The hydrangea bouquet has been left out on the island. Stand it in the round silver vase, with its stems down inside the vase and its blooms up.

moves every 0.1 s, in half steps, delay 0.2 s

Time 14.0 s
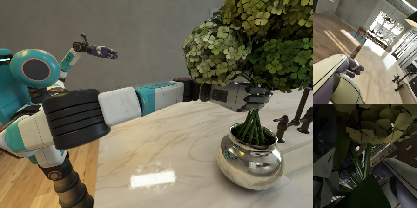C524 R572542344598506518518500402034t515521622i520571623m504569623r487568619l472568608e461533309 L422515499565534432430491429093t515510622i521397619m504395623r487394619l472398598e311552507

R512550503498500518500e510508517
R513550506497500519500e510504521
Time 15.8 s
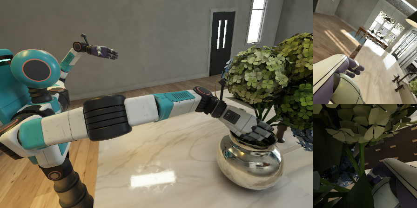C524 R582574347585550515518500402034t514521622i520571623m504569623r487568620l472568608e468540323 L422515499565534432430491429093t515510622i521397619m504395623r487394619l472398598e312552508

R471486493l500501500
R453480490i500501500m500501500r500501500l500502500
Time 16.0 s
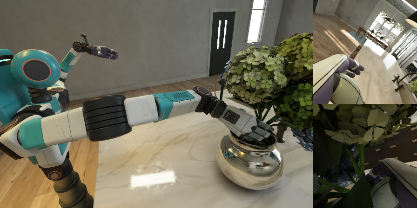C524 R581573347585550515518500402036t514520622i520572623m504570623r487569620l472568608e468540322 L422515499565534432430491429093t515510622i521397619m504395623r487394619l472398598e312552508

R439472487t500501500i500501500
R428468485t500500499i500503500m500503499r500503499l500504500
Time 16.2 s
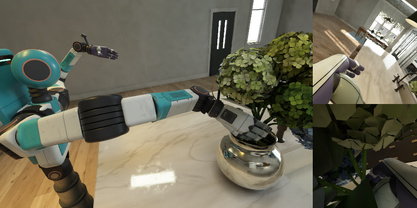C524 R578572347585550515518500402040t514517622i520573623m504571623r487570620l472568608e467539320 L422515499565534432430491429093t515510622i521397619m504395623r487394619l472398598e312552508

R419470484501500498500t500500499m500503499l500504500
R410482483502500489500t500497500i500505500m500506500r500508500l500508499e459480431
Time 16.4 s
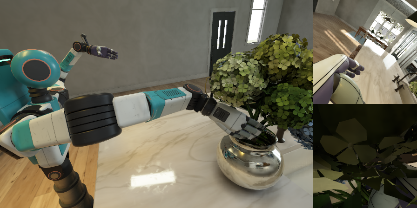C524 R570569345585550515518500402040t514518622i520573623m504572623r487570620l472570608e464536314 L422515499565534432430491429093t515510622i521397619m504395623r487394619l472398598e312552508

R404492481503500478500t501495500i500507500m500508500r500510500l500509499
R406498482505500475500t501492500i500510500m500510500r501511500l500511498
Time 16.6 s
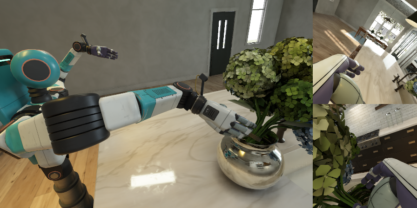C524 R561565344586548516518500402043t514517621i520576623m504574623r487573619l472573608e460534307 L422515499565534432430491429093t515510622i521397619m504395623r487394619l472398598e312552508

R416504484506500477500t501490500i500510500m500511500r501511500l500511497
R431504487503500481500t500490500i500511499m500511500r500511500l500510497
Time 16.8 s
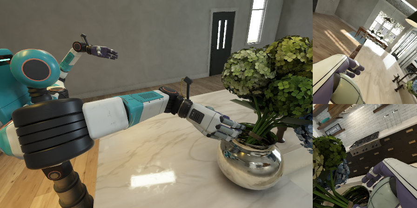C524 R551565342590540516518500402050t515514622i521580623m504579623r487580619l472579607e455532299 L422515499565534432430491429093t515510622i521397619m504395623r487394619l472398598e312552507

R448502491503500485500t500489500i501510498m500511500r500510500l500510496
R472502495501500491500t500489500i501510498m500511500r500508500l500510496
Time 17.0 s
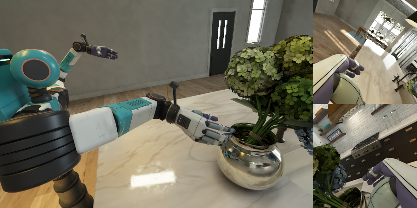C524 R542565340593532517518500402064t515508622i521587623m504586623r488587619l472586605e452534293 L422515499565534432430491429093t515510622i521397619m504395623r487394619l472398598e312552507

Rt500489500i500510497m500511500r500510500l500509496
Rt500490500i500508497m500510500r500511500l500507496
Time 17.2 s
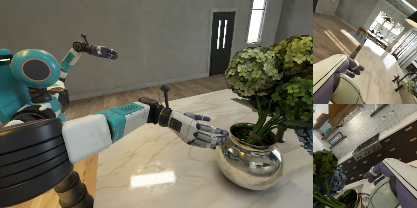C524 R538565339595528517518500402077t515501622i521594622m504593623r487593619l472592603e450536289 L422515499565534432430491429093t515510622i521397619m504395623r487394619l472398598e312552507

R500500500t500494500
R501500503
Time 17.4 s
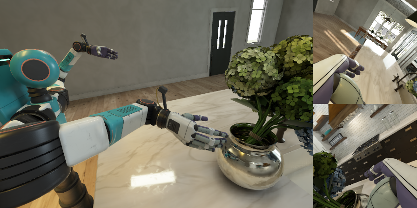C524 R537565339595527517518500402091t515495622i521600620m504600623r487599620l472598600e449537288 L422515499565534432430492429093t515510622i521397619m504395623r487394619l472398598e312552508

hold
hold
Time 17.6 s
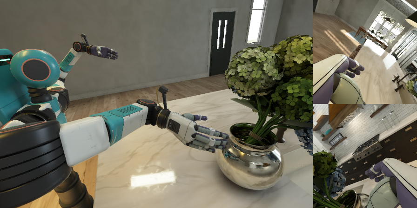C524 R537565339595527517518500402093t515491622i521603619m504604623r487605620l472601599e449537288 L422515499565534432430491429093t515510622i521397619m504395623r487394619l472398598e312552507

hold
hold
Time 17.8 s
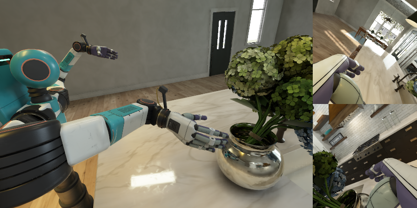C524 R537565339595527517518500402093t515490622i521603619m504605623r487605619l472601599e449536289 L422515499565534432430492429093t515510622i521397619m504395623r487394619l472398598e311552507

hold
hold
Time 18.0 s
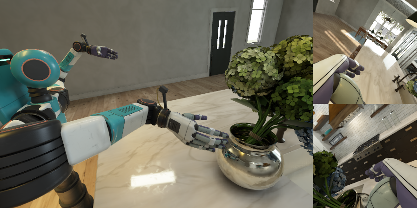C524 R537565340595527517518500402093t515490622i521603619m504605623r487605619l472601599e449536289 L422515499565534432430492429093t515510622i521397619m504395623r487394619l472398598e311552507

hold
hold
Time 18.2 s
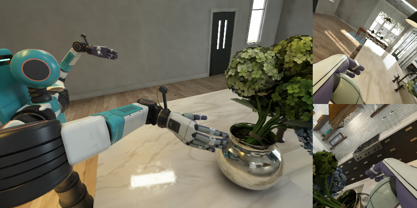C524 R537565340595527517518500402093t515490622i521603619m504605623r487605619l472601599e449536289 L422515499565534432430492429093t515510622i521397619m504395623r487394619l472398598e311552507

hold
hold
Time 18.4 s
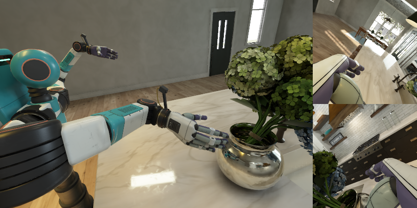C524 R537565340595527517518500402093t515490622i521603619m504605623r487605619l472601599e449536289 L422515499565534432430492429093t515510622i521397619m504395623r487394619l472398598e311552507

hold
hold
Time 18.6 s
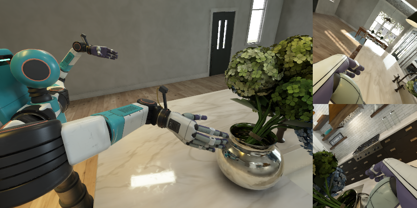C524 R537565340595527517518500402093t515490622i521603619m504605623r487605619l472601599e449536289 L422515499565534432430492429093t515510622i521397619m504395623r487394619l472398598e311552507

hold
hold
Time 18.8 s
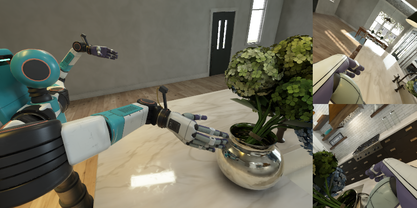C524 R537565340595527517518500402093t515490622i521603619m504605623r487605619l472601599e449536289 L422515499565534432430492429093t515510622i521397619m504395623r487394619l472398598e311552507

hold
hold
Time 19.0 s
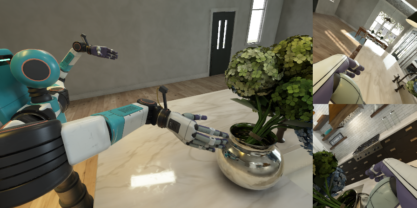C524 R537565340595527517518500402093t515490622i521603619m504605623r487605619l472601599e449536289 L422515499565534432430492429093t515510622i521397619m504395623r487394619l472398598e311552507

hold
hold
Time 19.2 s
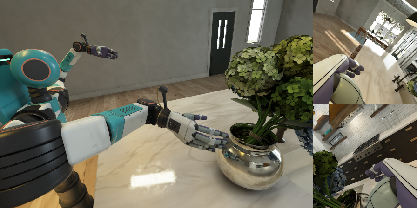C524 R537565340595527517518500402093t515490622i521603619m504605623r487605619l472601599e449536289 L422515499565534432430492429093t515510622i521397619m504395623r487394619l472398598e311552507

hold
hold
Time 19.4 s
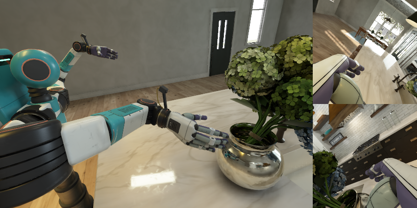C524 R537565340595527517518500402093t515490622i521603619m504605623r487605619l472601599e449536289 L422515499565534432430492429093t515510622i521397619m504395623r487394619l472398598e311552507

hold
hold
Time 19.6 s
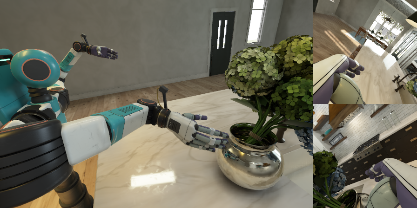C524 R538565340595527517518500402093t515490622i521603619m504605623r487605619l472601599e449536289 L422515499565534432430491429093t515510622i521397619m504395623r487394619l472398598e312552507

R497498498
R499500497
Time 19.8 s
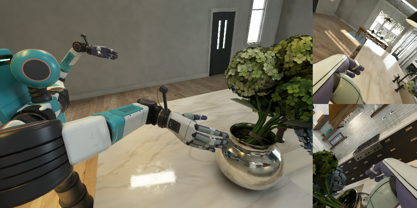C524 R537565340595527517518500402093t515490622i521603619m504605623r487605619l472601599e449536289 L421515499565534432430492429093t515510622i521397619m504395623r487394619l472398598e311552507

R501500496
hold
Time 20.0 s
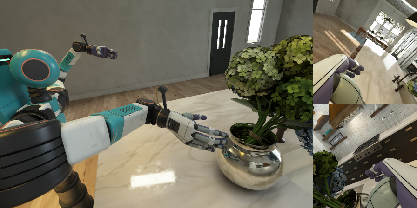C524 R537565340595527517518500402093t515490622i521603619m504605623r487605619l472601599e449536289 L422515499565534432430492429093t515510622i521397619m504395623r487394619l472398598e311552507

done
